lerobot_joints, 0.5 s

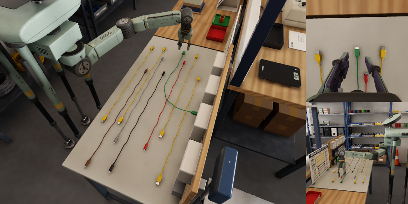R joints -77 95 80 58 -78 -96 -67, 663 542 870, 1 20 -98, 100 -3 0, 46. Torso joints 589. Base. Camera 882 -548 1664, -23 56 -79, 92 38 0
{"j1.pos": -77.3, "j2.pos": 94.9, "j3.pos": 80.4, "j4.pos": 57.7, "j5.pos": -78.0, "j6.pos": -96.2, "j7.pos": -67.4, "grip.pos": 38, "t1.pos": 589.3, "forward.pos": 0.0, "left.pos": 0.0, "turn_left.pos": 0.0}

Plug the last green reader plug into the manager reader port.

{"j1.pos": -77.0, "j2.pos": 94.4, "j3.pos": 80.8, "j4.pos": 57.7, "j5.pos": -77.3, "j6.pos": -96.1, "j7.pos": -69.5, "grip.pos": 38, "t1.pos": 589.3, "forward.pos": 0.0, "left.pos": 0.0, "turn_left.pos": 0.0}
